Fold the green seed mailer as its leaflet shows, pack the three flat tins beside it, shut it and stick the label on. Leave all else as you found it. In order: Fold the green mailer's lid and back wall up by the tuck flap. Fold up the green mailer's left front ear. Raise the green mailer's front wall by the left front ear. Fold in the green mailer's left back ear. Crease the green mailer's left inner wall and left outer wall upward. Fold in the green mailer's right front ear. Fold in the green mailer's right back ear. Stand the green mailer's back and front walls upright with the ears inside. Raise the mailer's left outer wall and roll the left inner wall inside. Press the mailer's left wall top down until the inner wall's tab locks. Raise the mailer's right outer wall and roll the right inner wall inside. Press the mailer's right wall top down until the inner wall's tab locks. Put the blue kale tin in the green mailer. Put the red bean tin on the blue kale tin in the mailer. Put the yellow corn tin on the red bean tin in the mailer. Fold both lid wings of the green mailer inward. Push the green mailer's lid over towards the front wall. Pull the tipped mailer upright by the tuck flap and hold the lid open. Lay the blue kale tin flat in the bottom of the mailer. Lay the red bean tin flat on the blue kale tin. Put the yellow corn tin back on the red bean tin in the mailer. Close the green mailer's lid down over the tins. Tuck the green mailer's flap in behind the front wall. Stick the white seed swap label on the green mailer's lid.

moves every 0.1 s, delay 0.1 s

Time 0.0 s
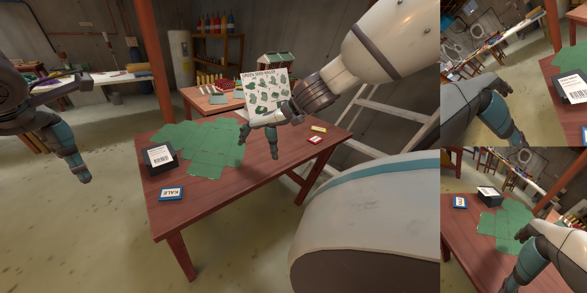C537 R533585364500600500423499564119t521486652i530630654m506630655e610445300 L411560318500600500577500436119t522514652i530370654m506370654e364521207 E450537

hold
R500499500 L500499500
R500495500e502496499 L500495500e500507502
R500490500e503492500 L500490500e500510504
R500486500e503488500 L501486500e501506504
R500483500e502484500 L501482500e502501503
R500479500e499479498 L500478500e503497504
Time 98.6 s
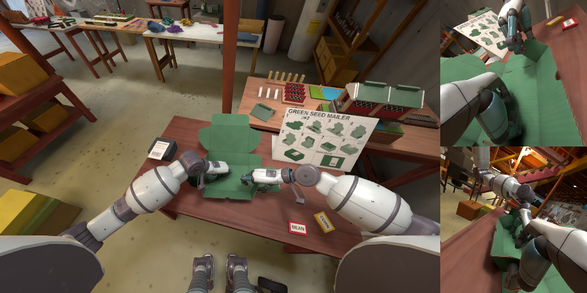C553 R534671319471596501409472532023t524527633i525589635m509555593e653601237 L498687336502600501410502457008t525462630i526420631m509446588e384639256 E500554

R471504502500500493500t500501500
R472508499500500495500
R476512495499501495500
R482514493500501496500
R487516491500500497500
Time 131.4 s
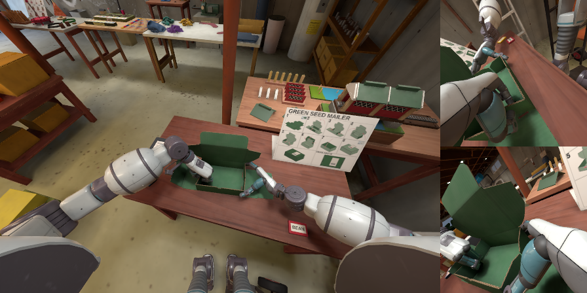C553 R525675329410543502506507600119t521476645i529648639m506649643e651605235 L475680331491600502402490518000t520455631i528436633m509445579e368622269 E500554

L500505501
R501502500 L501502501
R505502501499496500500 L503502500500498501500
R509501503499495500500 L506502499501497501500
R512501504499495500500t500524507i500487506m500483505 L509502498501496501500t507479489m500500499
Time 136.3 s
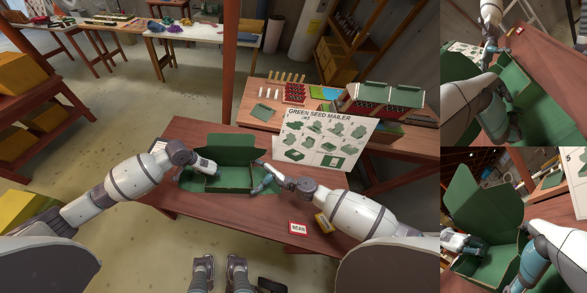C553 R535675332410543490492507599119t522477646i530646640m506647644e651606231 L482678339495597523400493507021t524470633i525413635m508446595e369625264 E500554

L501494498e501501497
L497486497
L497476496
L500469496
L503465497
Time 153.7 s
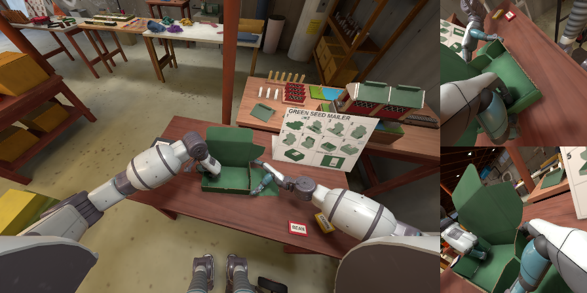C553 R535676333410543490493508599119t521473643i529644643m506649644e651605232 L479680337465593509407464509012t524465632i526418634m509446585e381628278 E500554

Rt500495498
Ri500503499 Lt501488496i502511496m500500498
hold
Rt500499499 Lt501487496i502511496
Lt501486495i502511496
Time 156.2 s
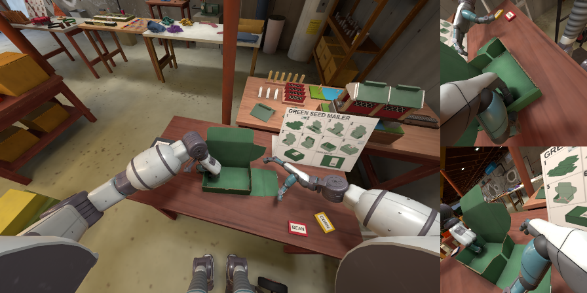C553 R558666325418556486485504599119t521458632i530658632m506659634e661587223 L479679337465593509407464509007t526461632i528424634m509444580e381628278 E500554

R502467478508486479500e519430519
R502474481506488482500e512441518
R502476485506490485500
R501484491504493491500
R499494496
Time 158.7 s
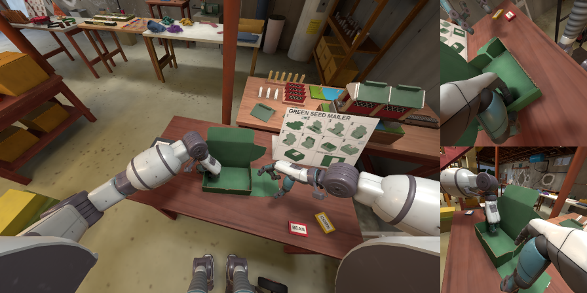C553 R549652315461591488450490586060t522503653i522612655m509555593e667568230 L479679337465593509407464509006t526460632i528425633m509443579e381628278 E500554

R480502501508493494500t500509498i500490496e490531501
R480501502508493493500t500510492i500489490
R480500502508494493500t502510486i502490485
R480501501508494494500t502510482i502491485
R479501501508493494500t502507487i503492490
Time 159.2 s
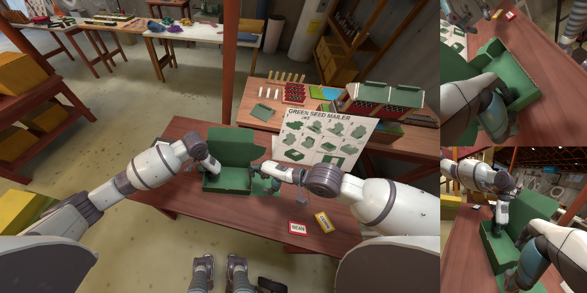C553 R539654316473596498438484577034t523520643i523595642m509555593e662585230 L479679338465593509407464509006t526460632i528425633m509443579e382628278 E500554

R479501501508493494500t501507493i502491495
R479501501508493494500t500505498i500498499
R479501500508494494500t500505500i500497500
R479500500508494493500t500504500i500500501 Lt503480491i501514494
R479500501508493493500t500501499i501493499m500500498
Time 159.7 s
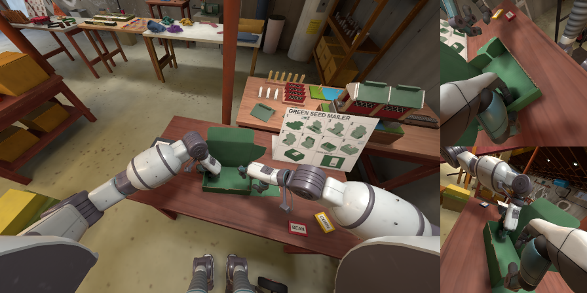C553 R529654317484598510427481566021t524529634i525587635m509555593e654601233 L479679338465593509407464509006t526460632i528425633m509443579e382628278 E500554

R478501501508493494500t500499500i500499500m499500500
R478502501508493494500t500501500i500498500
R478503501508493494500t500504499i500496499m500499500
R479504502508493494500t501511497i502489496m500500496
R479505502508494494500t500501500i500501500m501500500
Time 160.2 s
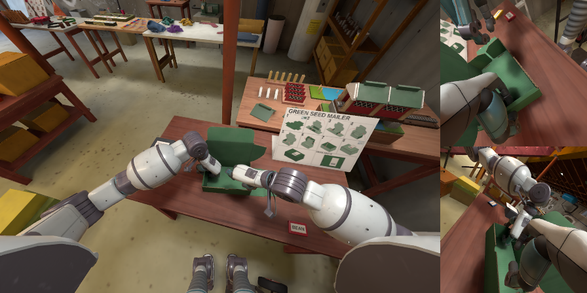C553 R518655318493597523417481553015t524532633i526581635m508554592e644614238 L479679338465593509407464509005t526460632i527426633m509443579e382628278 E500554

R478505503508494494500m500500501
R478505503508493493500t499496502
R478505503508493493500
R478504503508494494500
R478504503507494495500
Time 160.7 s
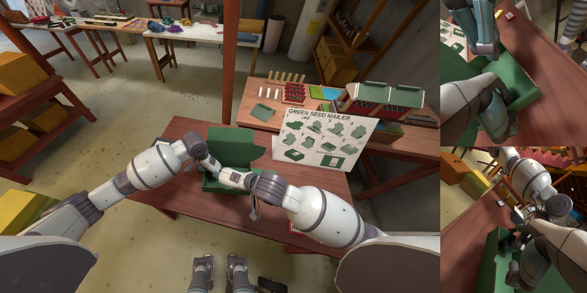C553 R506658320501593537410485540015t524533633i526584635m508554592e633626243 L479679338465593509407464509005t526460632i527426633m509443579e382628278 E500554

R476504504504496497500
R474505503
R472506503
R472506503
R472507503
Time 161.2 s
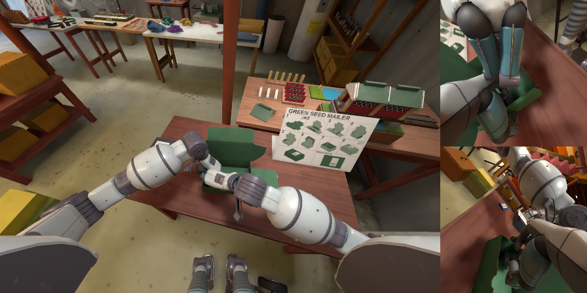C553 R493660322503591542407487535015t524533634i526584635m508554592e620636248 L479679338465593509407464509005t526460632i527426633m509443579e382628278 E500554

R475508503
R483509502
R493510501
hold
hold
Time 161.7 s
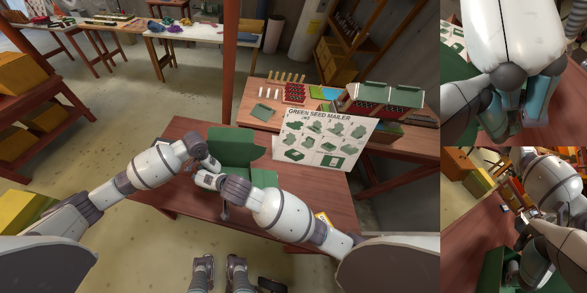C553 R484665323503591542407487535015t524533634i526584635m508554592e609642250 L479679338465593509407464509005t526460632i527426633m509443579e382628278 E500554

R500501500
R500501500
R500501500
R501504500
R501508500
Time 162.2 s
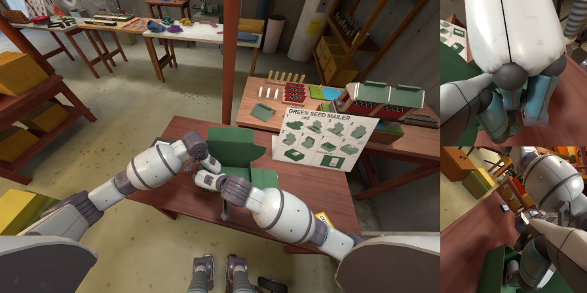C553 R484665323503591542407487535015t524533634i526584635m508554592e609642249 L479679338465593509407464509005t526460632i527426633m509443579e382628278 E500554

R502509500 L500503500500500501500
R502508500 L500504500501501503500
R502510499500500499500 L500504501501501504500t504480490i502511494
R502511499 L501505501500501503500
R502513499i500499503 L501505500500502503500
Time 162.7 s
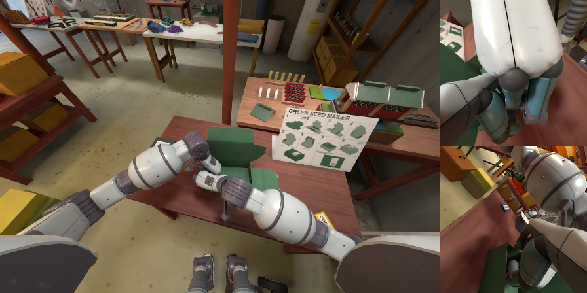C553 R484668323502590543408485535016t524533634i526584633m508554592e610642248 L479680338462592510409461511003t526459631i527428633m509443578e382628280 E500554

R502516499 L501505500501502504500i502509495m500501500
R503517499 L502505500501501504500i501508496
R503519499i499502503 L502505500500501503500
R503519499t501503499i500499502m500500499 Li501508497
Rt501506498i500496501m500500496 L501504500500501502500t502481491
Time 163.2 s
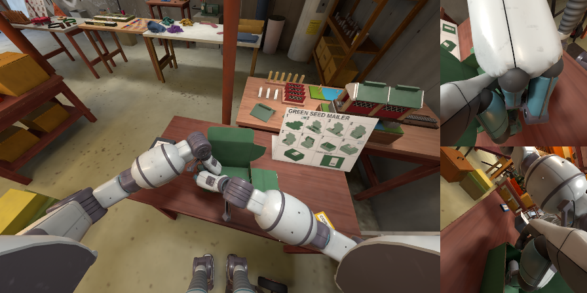C553 R484668324500590543408483535016t524533633i526585632m508554592e611642247 L479681339459590511410457512002t527459631i528429632m509444578e384628281 E500554

Rt501509497i501493501 Lt499483492i502510495
Rt501511496i501489500m500500496
R502517498m500500496
Rm500500496
R504515498t500501500m500500497
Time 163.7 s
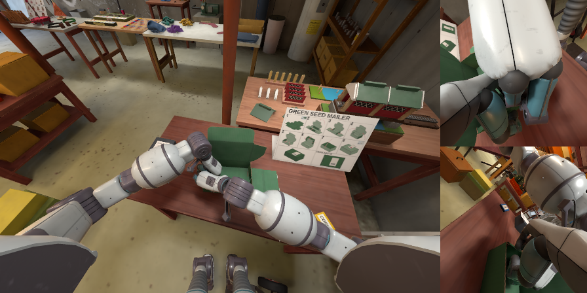C553 R484669324500591542408483536002t525545629i526582630m508554586e611642246 L479681338459590511410457512002t527459631i528429631m509444578e384628281 E500554

R506504496t499496502i500495502m501500500
R511491495t499488504i499502504m500500505
R525482498t499484505i498508504m500500508 L501503500
R539476500t499486504i498510503
R548482500499499499500t500492501
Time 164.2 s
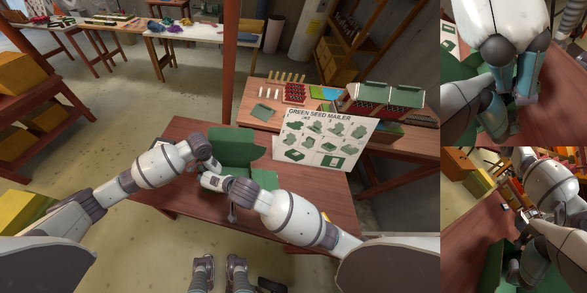C553 R492663321503591542407486535016t524533634i525585634m509554591e615639246 L479680338458590512410457512002t527459631i528429631m509444578e384628281 E500554

R549488502497498500500t500497499i500502500
R543493507492496501500
R536496510487493501500 Lt501478490i503513495
R532498512484491501500
R532500512482490502500
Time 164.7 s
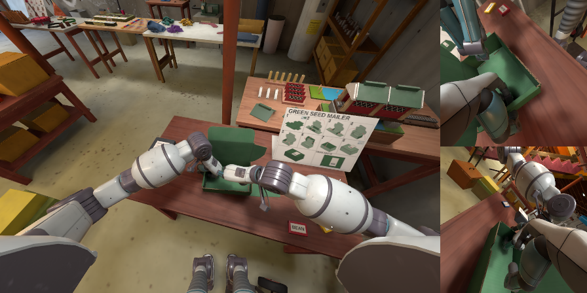C553 R514658324499595531405490529022t524528633i525588635m509554592e639617250 L479680338458590512411457512002t527459632i530428632m509444578e384628281 E500554

R532501510482490502500
R533502509483491502500
R536503508487492503500
R542505507491493503500
R547508505495495503500
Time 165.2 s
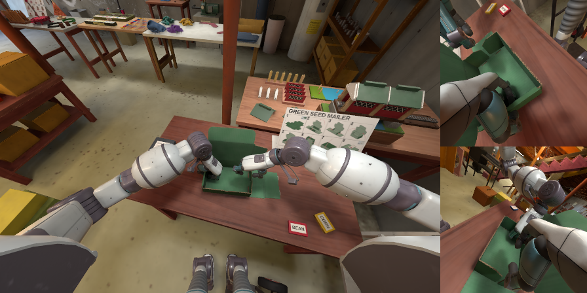C553 R532658328492600504402492516022t524528633i525588635m509554592e652597258 L479680338459590512410457512002t528459633i532429632m509444578e384628281 E500554

R550510505498496503500
R551512504499496503500
R550515504500496503500
R545524503500497502500
R538534501500498501500
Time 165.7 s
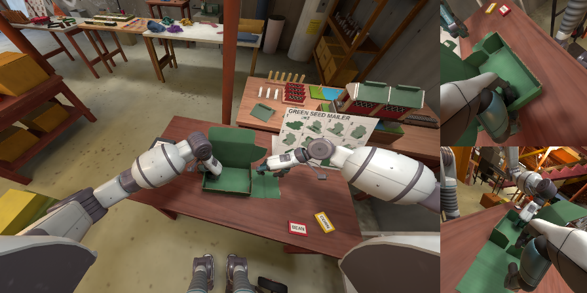C553 R558664330486599502401486509022t524528633i525588635m509554592e660583250 L479680338459590512410457512002t528459633i532429632m509444578e384628281 E500554

R531542499 Lt501478488i498515493
R525544499
R514530499
R505512499
hold
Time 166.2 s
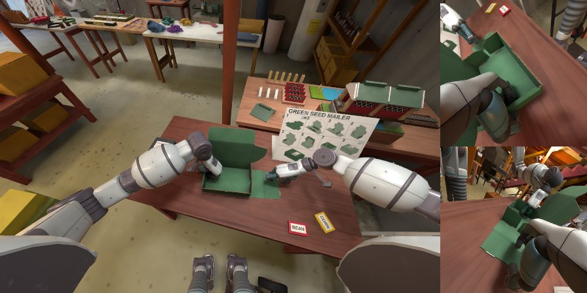C553 R571682330485599501401485508023t524528633i525588635m509554592e659586245 L479680338459590512410457512002t528459633i532429632m509444578e384628281 E500554

hold
hold
hold
R497482493499501499500t500503500i500497500e507483499
R493463486499502498500t500501500i500499500 Lt502477488
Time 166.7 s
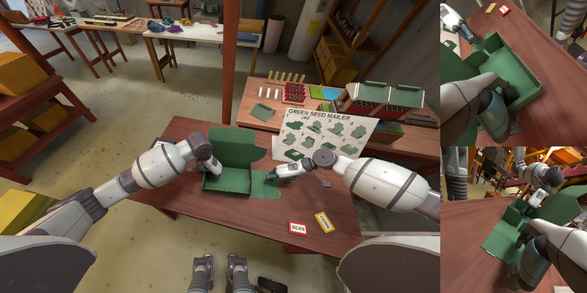C553 R571681329486599501401486508022t524528633i525588635m509554592e660586245 L479680338459590512410457512002t528459633i532429632m509444578e384628281 E500554

R488455484500502498500t501506499i501495499m500500499
R480460483501502498500t500500501i500499500m500500501
R469469488504502497500t500502500i500497500
R459479493507501496500t500505499i501494499m500500499
R452488496509501497500t500499500i500499501m500501500
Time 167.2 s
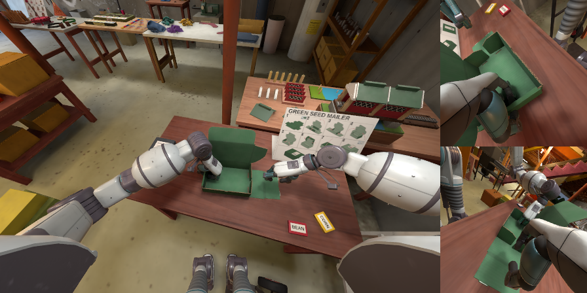C553 R560662322492599505401491511017t524532633i525584635m509554593e665573244 L479680338459590512410457512002t528459633i533429632m509444578e384628281 E500554

R450491499509501497500t500501500i500499500m499500500
R449493499509500497500t500499501i500503501m500500501
R450494500509500497500i500501500
R453496499509501497500
R457498500509501497500
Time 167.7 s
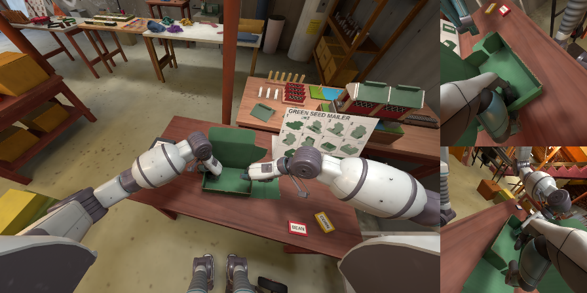C553 R534657322498598521401496511015t524533634i526583635m509554593e657590250 L479680338459590511410457512002t528459633i533429632m509444578e384628281 E500554

R461499500509500498500 Lt503477488
R463500501508500498500
R464501501508500498500
R464501500508500498500
R464501500508500498500
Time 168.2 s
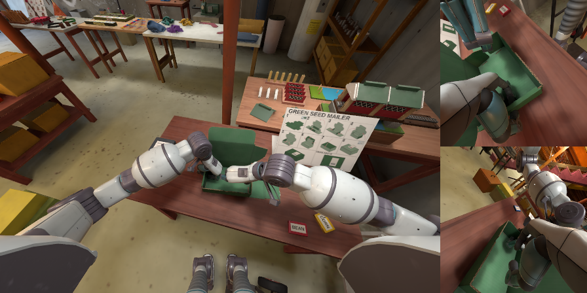C553 R514657323502593536401498511015t524533634i526583635m509554593e643611256 L479680338459590511410457512002t529459633i533429632m509444578e384628281 E500554

R464502501508500498500
R464504502506500499500
R463505503504500499500
R463508503
R465510504
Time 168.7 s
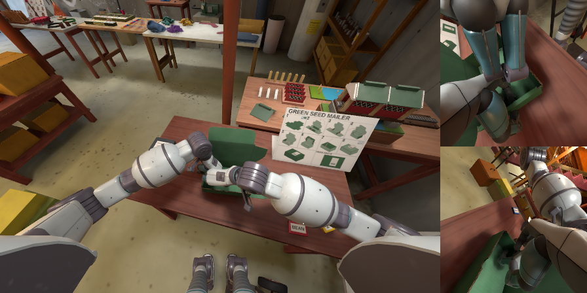C553 R495659324505589545401500511015t524533634i526583635m509554593e624629260 L479680338458590511410457512002t529459633i533429632m509444578e384628281 E500554

R473512503 Lt504477488i498515494
R483512502
R492509500
Lt502476487i495516492
hold
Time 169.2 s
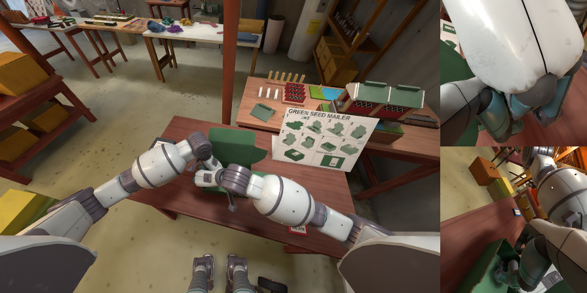C553 R484664325505589545401500511015t524533634i526583635m509554593e612637263 L479680338458590511410457512003t530460633i533429632m509444578e384628281 E500554

R500500501 Li497515493
Lt504476487i501509497
hold
hold
R500500501
hold
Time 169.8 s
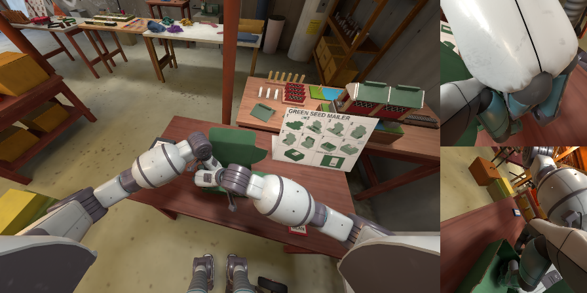C553 R484664325505589545401500511015t524533634i526583635m509554593e612637263 L479680338458590512411457514001t529459633i528430631m509444578e384627281 E500554

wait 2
R500505501
R500510500
R501511500
R501508501 L500505501501500502500
R502509501i500501501 L500505500
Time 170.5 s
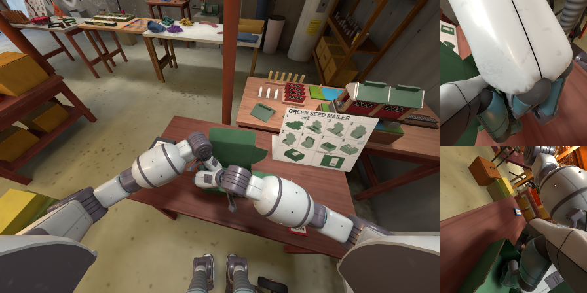C553 R484666325505589546401500511015t524533634i526583634m509554593e612637262 L479680338458590512411457514001t529459633i528430631m509444579e384627282 E500554

R502511500 L500505500500501501500
R503513500 L500505500500501501500
R503515500i500502504
R504517499i499502504 L500505500501501502500
R504519499i499502505
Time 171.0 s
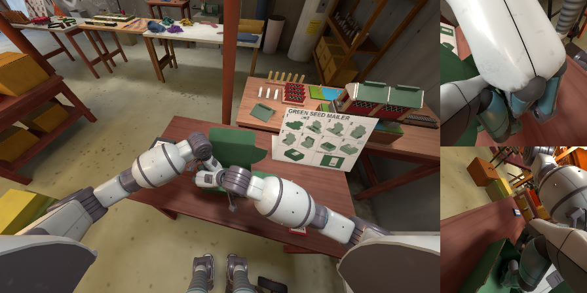C553 R484667326503589546401497511015t524533634i526583632m509554593e613637261 L479681338459590513411457515002t529459633i528429632m509444579e384627282 E500554

L500504499500501501500
Ri499503506
Ri499503507
hold
Ri499504507
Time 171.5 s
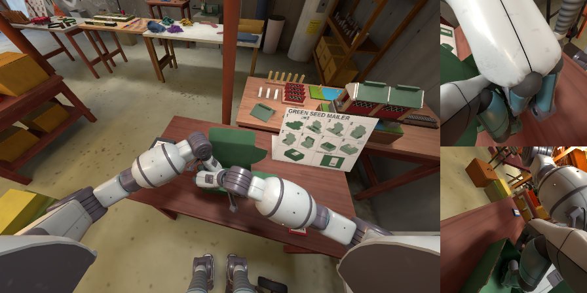C553 R484667326501589545401496511014t524533634i526582633m509554593e613636260 L479681338459590513411457516002t529459632i527429632m509444579e384627282 E500554

Ri499504507
R503516500i499505507
R502506500
R504494500
R515485500500500496500i499505505
R528478499i500503502 L500504499
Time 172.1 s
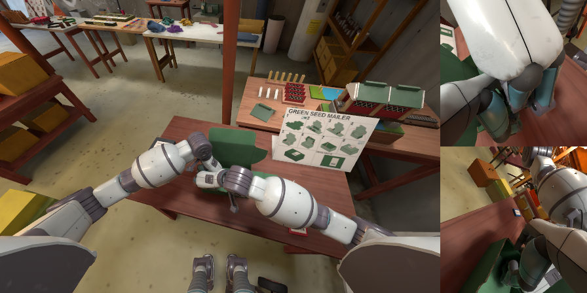C553 R486665324503589545401498511016t524533634i525586640m509554593e614636261 L479680337459590513411457516002t529458632i527429632m509444579e384627281 E500554

R539478496i501498496 L500504499501500502500
R541483495i501496495 Lt502477487i502512496
R526491497
R509498499i500499498
hold
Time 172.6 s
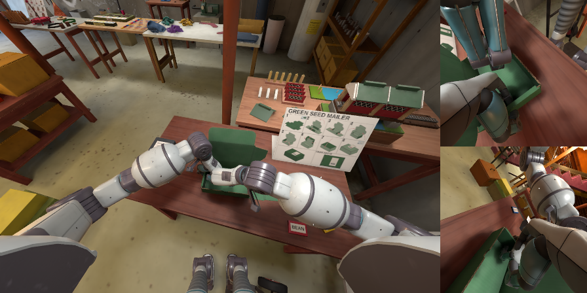C553 R502656323504589545401499511016t525533634i526584636m509554593e629625259 L479680338458590513411457516002t529458633i527428633m509444579e383627282 E500554

hold
hold
hold
R500502499
R500503499
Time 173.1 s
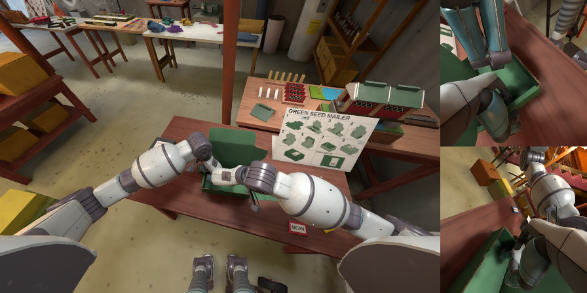C553 R502656323505589545401500511015t524533634i526584635m509554593e629625259 L479680338459590513411457516002t529458633i527428633m509444579e384627282 E500554

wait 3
Lt501488494i501506498
L500504500t500499500i500501500
Lt500501500i500499500
L500503500
Lt500500499i500498500
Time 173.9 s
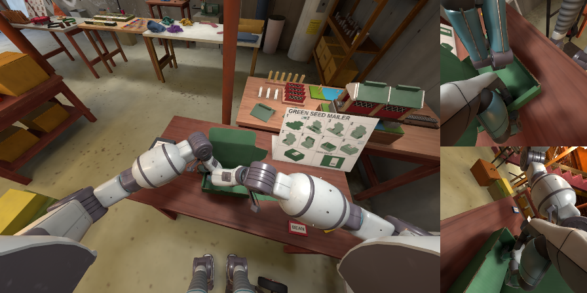C553 R502657323505589545401500511015t524533634i526584635m509554593e629625258 L479681338458590513411456516003t529460633i527428633m509444578e384627282 E500554

L500500499t500501499
R500501499 L500500499t500505500i499494501m500500501
Lt498506500i499492502m500499505
Lt497505501m500500508
Lt496501500m500500508
